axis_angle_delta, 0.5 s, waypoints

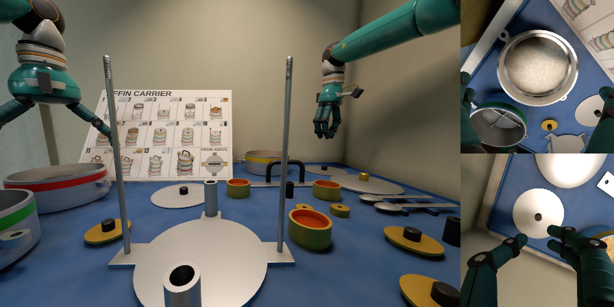R 579 -529 128, 1 0 -100, -19 98 0, 27, tips 0 -22 145, 12 22 146, -12 22 146. L 606 157 107, 0 -1 -100, 35 -94 0, 126, tips 0 91 134, 12 -92 135, -12 -92 135. Base. Head -22 9. Camera 186 -34 151, 92 -36 -16, -37 -93 0

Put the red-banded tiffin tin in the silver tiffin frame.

right gripper: 2.4; thumb: 0.0 0.1 0.0; index: 0.0 -0.2 0.0; middle: 0.0 -0.2 0.0
left position: 0.0 -0.1 -1.5; rotation: 0.81 -0.46 0.35 0.1; thumb: 0.0 -0.3 0.3; index: 0.0 0.5 0.3; middle: 0.0 0.5 0.3
base: 0.0 0.0 0.0
